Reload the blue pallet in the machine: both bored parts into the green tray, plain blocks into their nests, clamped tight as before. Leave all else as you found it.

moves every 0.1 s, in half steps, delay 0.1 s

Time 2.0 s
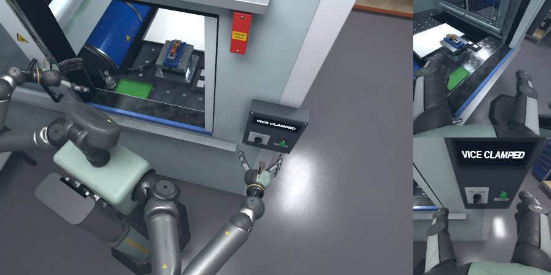C562 R552740363525535590597491477126t500425645i523574647m500574647r477574647e479701245 L369726449583544535539500408126t500576645i523426647m500426647r477426647e277753384

hold
Li500498499r500498499
Li500490495r500490495
Li500486493r500486493
Li500480489r500480489
Li500485491r500485491
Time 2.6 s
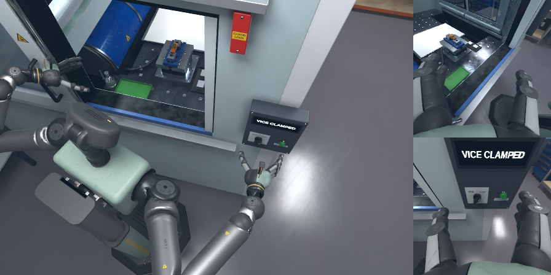C562 R552740363525535590597491477126t500425645i523574647m500574647r477574647e479701245 L369726449583544535539500408126t500576645i523416642m500426647r477416642e277753384

Li500487491r500487491
Li500490492r500490492
hold
hold
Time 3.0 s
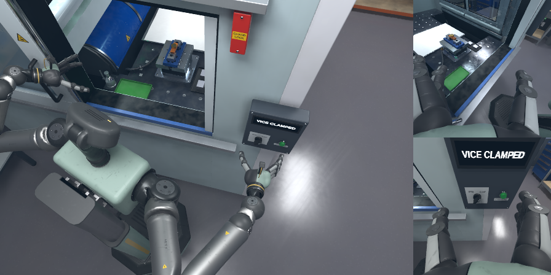C562 R552740363525535590597491477126t500425645i523574647m500574647r477574647e479701245 L369726449583544535539500408126t500576645i523400631m500426647r477400631e277753384

Li500499499r500499499 B499495496
B497482486
B495467475
B493459469
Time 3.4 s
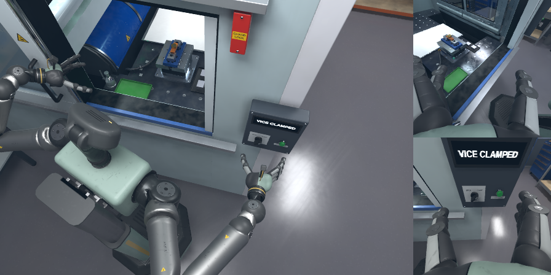C562 R555739357528535590596491474126t500425645i523574647m500574647r477574647e479701241 L374727449584544533537499407126t500576645i523398629m500426647r477398629e281753384

B493461471
B496474480
B500490490
B506497488
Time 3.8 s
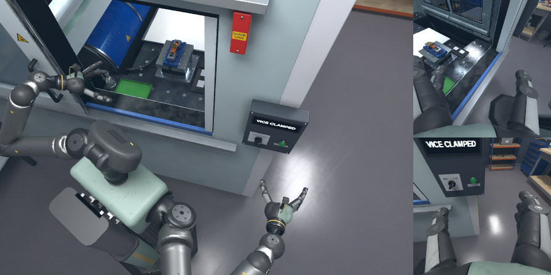C562 R570741332534534588594492467126t500425645i523574647m500574647r477574647e483701224 L397725437585544527530501404126t500576645i523398629m500426647r477398629e297753383

B514495474
B523490457
B530485444
B534481436
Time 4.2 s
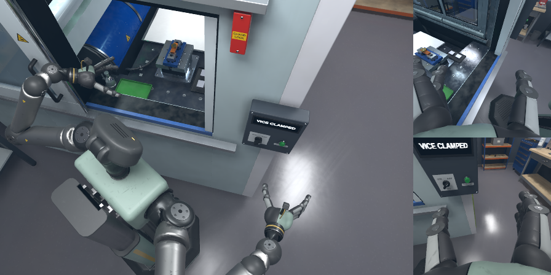C562 R576740321545535583589491456126t500425645i523574647m500574647r477574647e479701222 L416726446588544516518500402126t500576645i523398629m500426647r477398629e313752402

B535479434
B534480435
B532483439
B526487449
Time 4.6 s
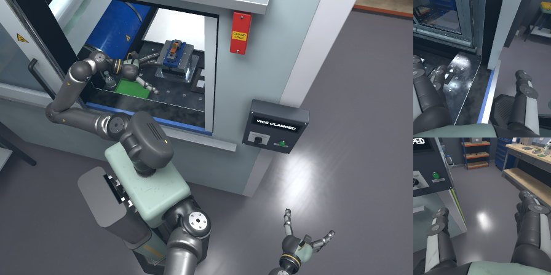C562 R589740295559535573579492439126t500425645i523574647m500574647r477574647e473701217 L457726449590544499498500400126t500576645i523398629m500426647r477398629e346753426

B519490461
B511494478
hold
hold
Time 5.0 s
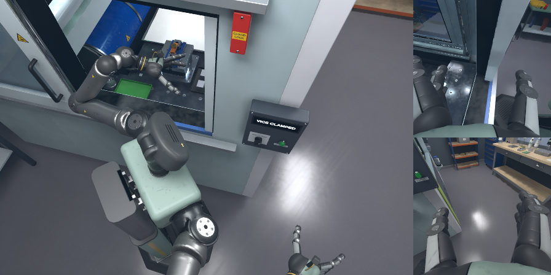C562 R592741284565535568574492433126t500425645i523574647m500574647r477574647e470701216 L473726448589545492491500400126t500576645i523398629m500426647r477398629e359752434

hold
hold
hold
hold
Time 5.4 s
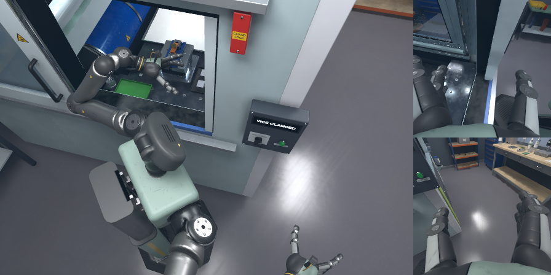C562 R591740285565535568574491433126t500425645i523574647m500574647r477574647e470701216 L471726448589544492491500400126t500576645i523398629m500426647r477398629e359753434

hold
hold
hold
L480504508490498504500t500497500m500503500
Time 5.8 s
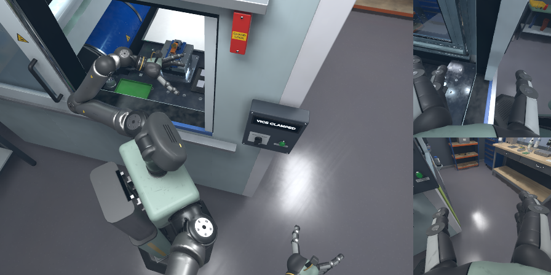C562 R591740285565535568574491434126t500425645i523574647m500574647r477574647e470701216 L471726448589544492491500400126t500576645i523398629m500426647r477398629e359753434

L460512518480494510500t500493500m500507500
L438520534472488516500t500491500m500510500
L424524548468484518500t500489500m500510500
L426528560466482520500t500490500m500510500e474436456
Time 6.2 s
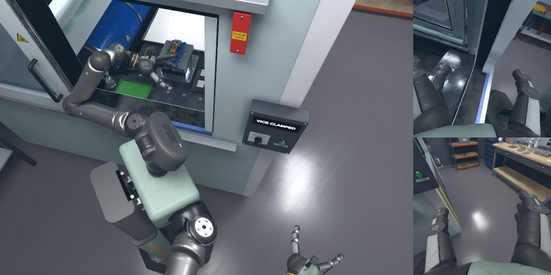C562 R591740285565535568574491434126t500425645i523574647m500574647r477574647e470701216 L461729454586550490498483401116t500568645i523398629m500435647r477398629e357750429

L436532572466480522500t500492500m500511500e476408458
L456534584470478524500t500494500m500511500e490386472
L472536594474476526500t500494500m500511500e508392506
L487538598478476526500t500494499m500511500e524400530
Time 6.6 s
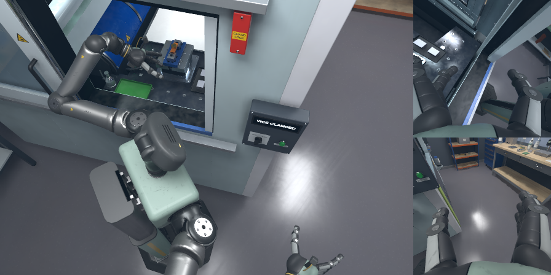C562 R591740284565535568574491433126t500425645i523574647m500574647r477574647e470701216 L447737472578562489520459411092t500558646i523398629m500449647r477398629e353726421

L499536600482476528500t500493499m500511500e536402544
L505536600484476528500t500492499m500511500e546416558
L507536600486476528500t500492500m500505500e556418560
L509536598490476530500t500491500m500505500e566424562
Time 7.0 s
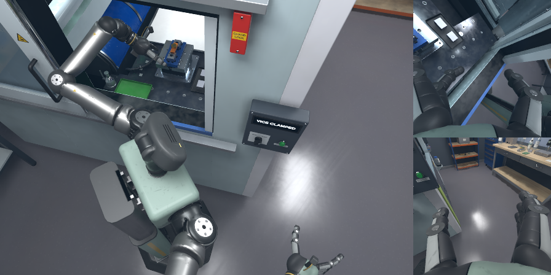C562 R591740285565535568574491433126t500425645i523574647m500574647r477574647e470701216 L446745492567574492541454421074t500552645i523398629m500460647r477398629e360711430

L511538598492478532500t500491500m500504500
L514540594496480530500t500491500m500503500
L514540590498482530500t500499500m500503500
L514536582498486528500t500488498i500503503m500521495r500503503
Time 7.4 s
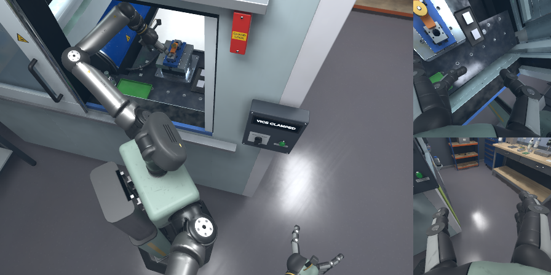C562 R591740285565535568574491433126t500425645i523574647m500574647r477574647e470701216 L447753513549587496562461432061t500542645i523398629m500463647r477398629e376697445

L514534576500488526500t500499500i500499500m500501500r500499500
L514534572502490526500t500499500m500499500
L514534566502492524500t500500501i500499499m500490502r500499499
L514534566502494524500t500499500
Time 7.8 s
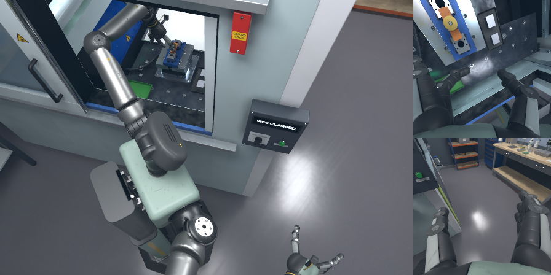C562 R591740285565535568574491433126t500425645i523574647m500574647r477574647e470701216 L450762531529596498575476438054t500540645i523398630m500467646r477398630e402689460

L512536566502496524500
L512536564502496524500e616496533
L512536564502498524500i500498498m500499500r500498498e620504527
L512532558502500522500e608520525
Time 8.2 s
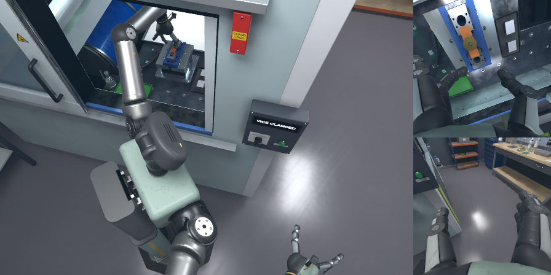C562 R591740285565535568574491433126t500425645i523574647m500574647r477574647e470701216 L452769544513599499579489440056t500538645i523399631m500465647r477399631e421689467

L510528546502500518500
L506518530504500512500
L502508514504500506500
L498500502
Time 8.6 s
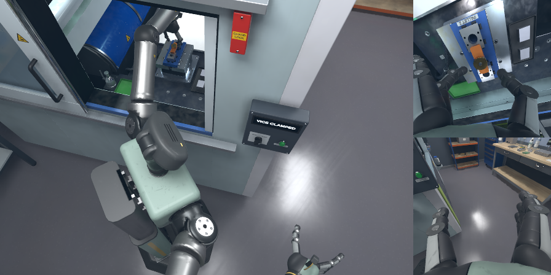C562 R592740285565535568574491434126t500425645i523574647m500574647r477574647e470701216 L454775553500600500580499440056t500538645i523399631m500464647r477399631e440694472

hold
L500498498500500500500
hold
hold
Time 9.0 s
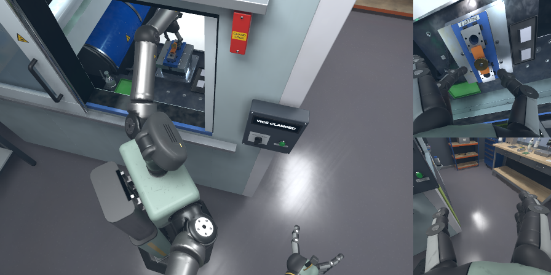C562 R591740285565535568574491434126t500425645i523574647m500574647r477574647e470701216 L454775554500600500580500440056t500538645i523399631m500464647r477399631e441695472

hold
hold
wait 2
L498496496
L496496496
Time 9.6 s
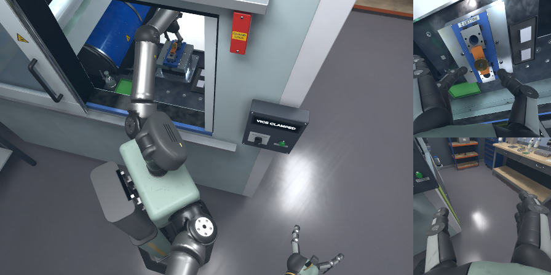C562 R591740285565535568574491434126t500425645i523574647m500574647r477574647e470701216 L454775554500600500580500440056t500538645i523399631m500464647r477399631e441695472

hold
hold
Li500498498m500501500r500498498
L498506500t500496500m500504500
L496514502t500493500m500508500
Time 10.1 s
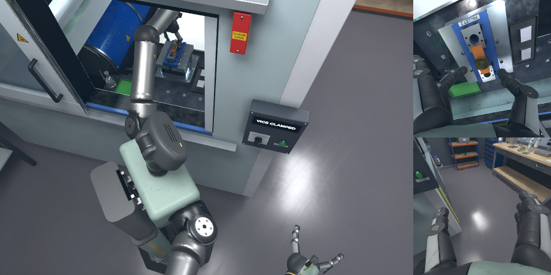C562 R591740285565535568574491434126t500425645i523574647m500574647r477574647e470701216 L454775553500600500580500440056t500538645i523399631m500464647r477399631e441695472

L496518502502498500500t500490500i500498498m500510500r500498498
L496518502t500488500m500512500
L496516500t500488500m500512500
L498512498t500489500m500506500
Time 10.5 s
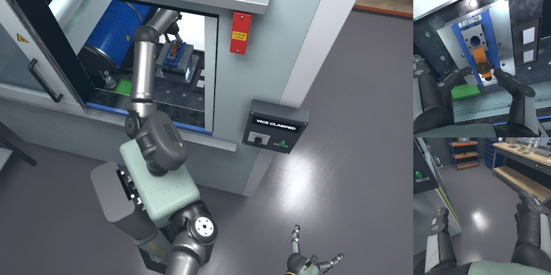C562 R591740285565535568574491434126t500425645i523574647m500574647r477574647e470701216 L453779554500600501580501440038t500530645i523400631m500474647r477400631e440696473

L500506498t500498500m500505500
Lt500495498i500498498m500508497r500498498
Li500500499m500511496r500500499
Lt500492498i500501500m500514496r500501500
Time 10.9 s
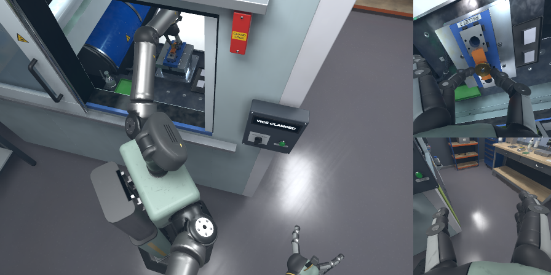C562 R591740285565535568574491433126t500425645i523574647m500574647r477574647e470701216 L453780554500600501580501440027t500524645i523400632m500479647r477400632e440697473

Lt500491498m500514496
L498502498500496500500t500490497i500499499m500514495r500499499
L498502498500480500500t500489497i500498498m500515494
L498502498500458500500t500488497m500517494r500497498
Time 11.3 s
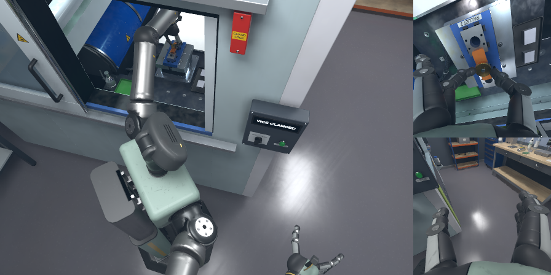C562 R591740285565535568574491434126t500425645i523574647m500574647r477574647e470701216 L453780554500600501582500443025t500524645i523405636m500481647r477405636e440697473

L498502500500432500500
L498502500500412500500t500487496i500497498m500519493r500498498
L498502500500404500500
L496502500500402500500r500501501e506526512
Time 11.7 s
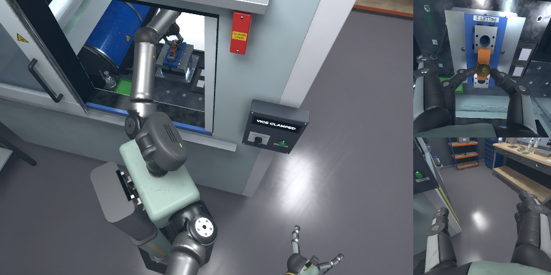C562 R591740285565535568574491434126t500425645i523574647m500574647r477574647e470701216 L453780554500600501600500493024t500523645i523406637m500481646r477403634e440700474

L496502500500400500500r500504503
L496504500498400500500t500493498m500512496r500504503
L496504500498402500500t500496499i500499499m500508497r500500499e512516506
R498498500 L496504502500402500500i500498498r500499499e504504502
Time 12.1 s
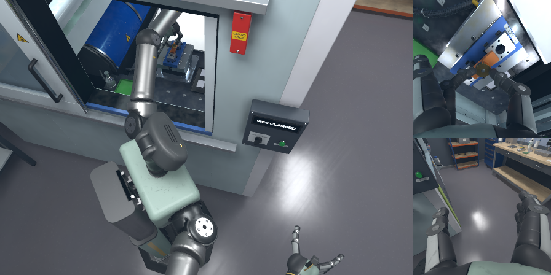C562 R592740285565535568574491433126t500425645i523574647m500574647r477574647e470701216 L453780554500600501584499555023t500522644i523404635m500482646r477406636e441704476

L496504502500402500500
L494504500500402500500e502504502
L494504500498402500500e500496498
L496504500498400500500i500496496m500511497r500499499
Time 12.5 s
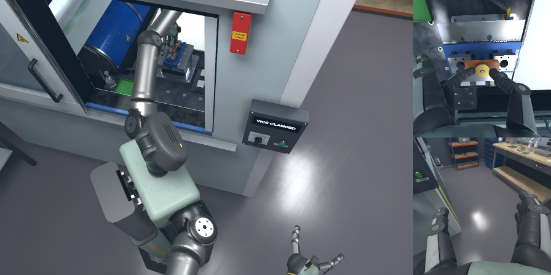C562 R592740285565535568574491433126t500425645i523574647m500574647r477574647e470701216 L453780554500600501526499596024t500522644i523405636m500480647r477405635e441705476

L496504500500402500500e502506502
L494504500500402500500e496500500
L494504500500402500500e498500500
L494504500500402500500e498500500
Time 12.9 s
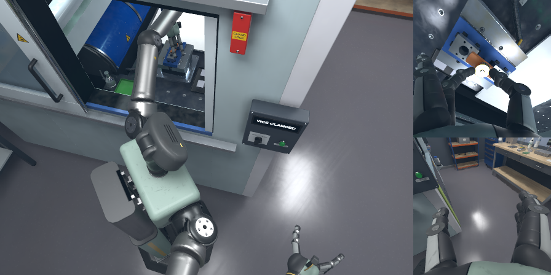C562 R592740285565535568574491434126t500425645i523574647m500574647r477574647e470701216 L454780554500600501454499589025t500522644i523406636m500480647r477404634e441705476

L494504500500402498500e500502502
L494504500498402498500e500500500
L494504500498402500500
L494504500500406500500e502506502
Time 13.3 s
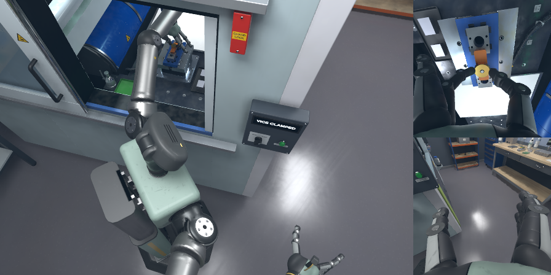C562 R592740285565535568574491433126t500425645i523574647m500574647r477574647e470701216 L454780554500600501403500526025t500522644i523406636m500479647r477404634e442705476

L494504500500422500500t500497500m500513496e496500500
L492504500500444500500
L492504500500470500500
L492504500500488500500r500500501
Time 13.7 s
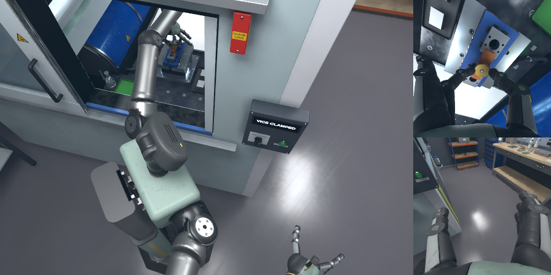C562 R592740285565535568574491433126t500425645i523574647m500574647r477574647e470701216 L454780554500600501403500476025t500522644i523406636m500479647r477404634e442705476

hold
Lr500501501
L498500500500500500500r500501500
Lr500499499
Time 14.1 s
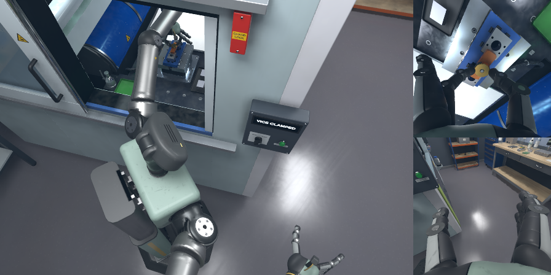C562 R592740285565535568574491433126t500425645i523574647m500574647r477574647e470701216 L454780554500600501404500474024t500522644i523406636m500479647r477404635e442705476

Lm500511496r500500499
hold
L498498498
hold
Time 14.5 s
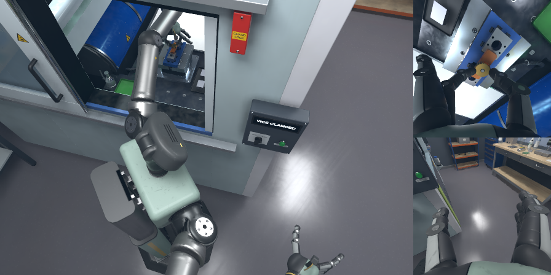C562 R592740285565535568574491434126t500425645i523574647m500574647r477574647e470701216 L454780554500600501404500474023t500522645i523406636m500481646r477405634e442705476

hold
Lt500496499m500506499r500499500
Li500496497
L494506498t500498500i500498498m500503500
L492510498t500501500i500500501m500500499r500501500
L490510498t500502500m500499500
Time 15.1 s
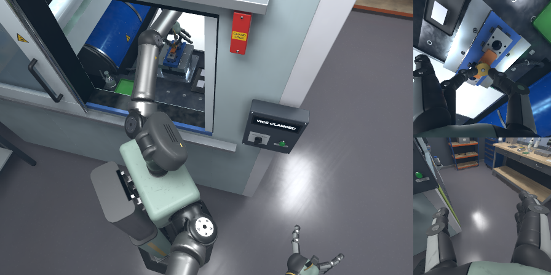C562 R592740285565535568574491434126t500425645i523574647m500574647r477574647e470701216 L454779554500600501404501474018t500520644i523404635m500484645r477404634e442705476

Li500503502m500499500r500501500e494494498
L492516500498506502500t500503500i500501501m500499500
L494526500498518502500t500503500m500499500
L494528498498530502500t500507501i500496497m500494502r500499499
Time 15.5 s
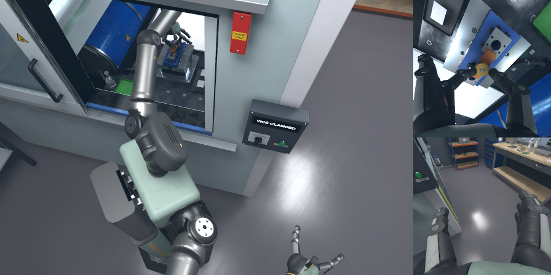C562 R592740285565535568574492433126t500425645i523574647m500574647r477574647e470701216 L454780554500600501403501475022t500522644i523408638m500482644r477405634e441704476

L492526498498540502500t500511500i500493495m500486504r500496497
L492524498498558502500t500516500m500479505
L492522498498580502500t500513500i500495496m500472506r500497498
L494520500500592502500t500507500i500495495m500472505r500498499
